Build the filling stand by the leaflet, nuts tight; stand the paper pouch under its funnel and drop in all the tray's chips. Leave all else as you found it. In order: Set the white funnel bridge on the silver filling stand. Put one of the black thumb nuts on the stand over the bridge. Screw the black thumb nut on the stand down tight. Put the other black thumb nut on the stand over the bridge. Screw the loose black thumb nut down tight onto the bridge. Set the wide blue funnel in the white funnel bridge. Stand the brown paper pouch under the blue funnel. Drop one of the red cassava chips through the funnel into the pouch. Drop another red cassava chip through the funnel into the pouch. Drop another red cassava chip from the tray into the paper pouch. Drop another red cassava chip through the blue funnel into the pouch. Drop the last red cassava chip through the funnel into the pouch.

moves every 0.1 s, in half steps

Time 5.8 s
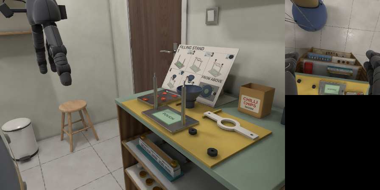C519 R444525369500600500442500581152t500408677i515590678m485590678e540412329

R499498497
hold
R502498496
B500501501
R503498495 B499502501
R505498496 B499503501
R506498494 B499503501
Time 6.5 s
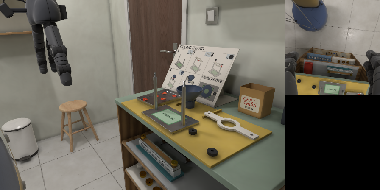C519 R444525369500600500442500581152t500408677i515590678m485590678e540412329

R507498495 B499503501
R510498494500502500500 B498504502
R511498492 B498505502
R511498492 B498506502
R514498491 B498506503
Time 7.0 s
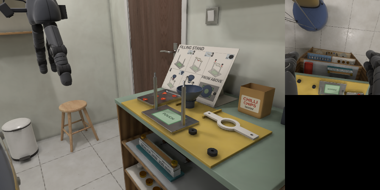C519 R444525369500600500442500581152t500408677i515590678m485590678e541412330

R515498490500502500500 B498506503
R516498488 B497507503
R517498489 B497508503
R517498489 B497508503
R519498490500502500500 B497508504
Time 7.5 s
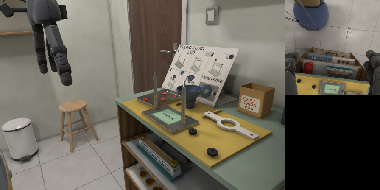C519 R444525369500600500442500581152t500408677i515590678m485590678e541412331

R521498486 B496509504
R523498487 B496510504
R524498485501502498500 B496510504
R524498485 B496510504
R525498486498502499500 B496511505
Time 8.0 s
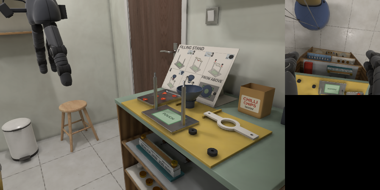C519 R444525369500600501442500581152t500408677i515590678m485590678e542412332

R526498485 B496512505
R526500485500502500500 B496512505
R526498485500502500500e532496479 B496512505
R530498482500502500500 B495512506
R530498482500502500500 B495513506
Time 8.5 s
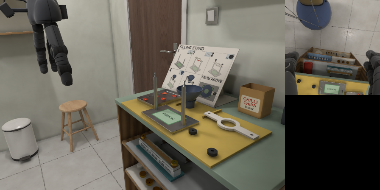C519 R444525369500600500442500581152t500408677i515590678m485590678e542412333

R530498482498504499500 B495514506
R532498483 B495514505
R532498483500502500500 B495514506
R533498481500502500500 B494514506
R534498482 B494514506
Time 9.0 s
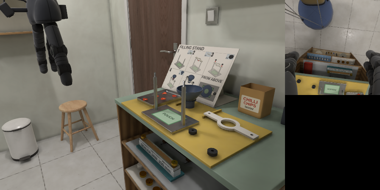C519 R444525369500600500442500581152t500408677i515590678m485590678e543413334

R534498482501502498500 B494515506
R535498480501504498500 B494516507
R535500480498504499500 B494515507
R536498483e537498470 B494515507
R535498480500502500500e536496467 B495516507
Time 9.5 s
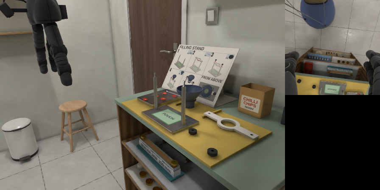C519 R444525369500600500442500581152t500408677i515590678m485590678e542413334

R536498479500504500500 B494516506
R537500481 B494516506
R535498480498502499500 B494516507
R537498481499504497500 B494517507
R535498480 B494517507
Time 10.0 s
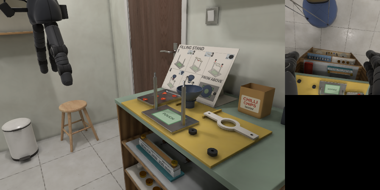C519 R445525369500600500442500582152t500408677i515590678m485590678e542413333

R537498481500502500500 B494516507
R538498480500502500500 B493516507
R539498478500504500500 B493517507
R538498480 B494517507
R537500481498502499500e532500461 B494517508
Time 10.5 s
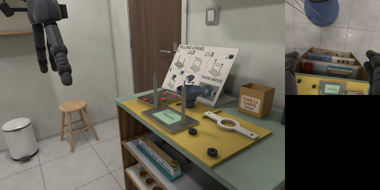C519 R445525369500600500442499582152t500408677i515590678m485590678e542414331

R537500481498502499500 B494516508
R535498480498504499500 B494516507
R536498479 B494516507
R538498480501502498500 B494516507
R537498481501504498500 B494517507
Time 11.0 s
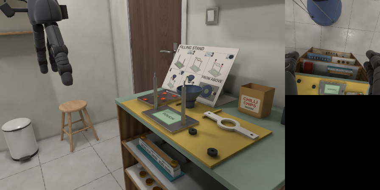C519 R445525369500600500442500581152t500408677i515590678m485590678e541415329

R534498482 B494517506
R533498481498502499500 B494516506
R535498480500502500500 B494515507
R535498480500504500500 B494515507
R535498480e526502455 B494515506
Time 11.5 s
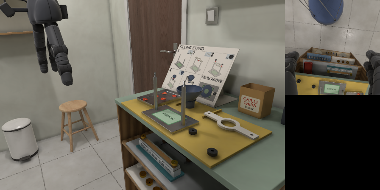C519 R444525369500600500442500582152t500408677i515590678m485590678e540416325

R533498481 B494515506
R532498483499502497500 B494515507
R532498483 B494514506
R531498485500504500500 B495514506
R532498483 B495514506
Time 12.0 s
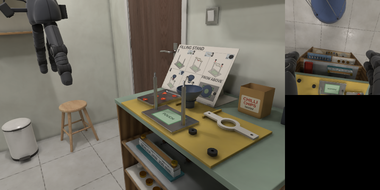C519 R444525369500600500442500582152t500408677i515590678m485590678e537417321

R531498485500502500500 B495514506
R527496483 B495513505
R526498485499502497500 B495512505
R526498485e518502462 B495512506
R525498486500502500500e519504456 B496512505
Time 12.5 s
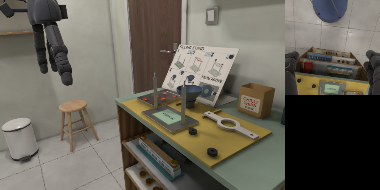C519 R444525369500600500442500581152t500408677i515590678m485590678e535418317

R525498486500502500500 B496512505
R525498486500502500500 B496511505
R523498487 B496510504
R521498486500502500500 B496510504
R520498488 B496510504
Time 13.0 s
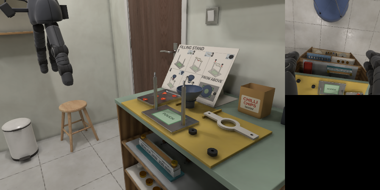C519 R444525369499600500442500581152t500408677i515590678m485590678e533420312

R519496490499502497500 B497509504
R516496491499502497500 B497509504
R516498491500502500500 B497508503
R515498490500502500500 B497508503
R515498490 B497507503
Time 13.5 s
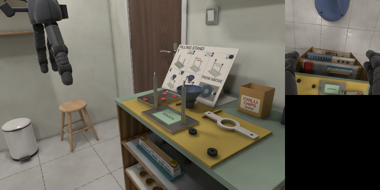C519 R444525369500600500442500582152t500408677i515590678m485590678e531422310

R511498492 B497506503
R511498492 B498506503
R510498494500502500500 B498506502
R509498496 B498505502
R508498493e504502480 B499504502
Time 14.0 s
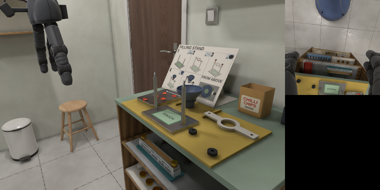C519 R444525369500600500442500581152t500408677i515590678m485590678e530423308

R506498494 B499503502
R505498496 B499503501
R502498496 B499503501
R499498497
R498498499 B499501501
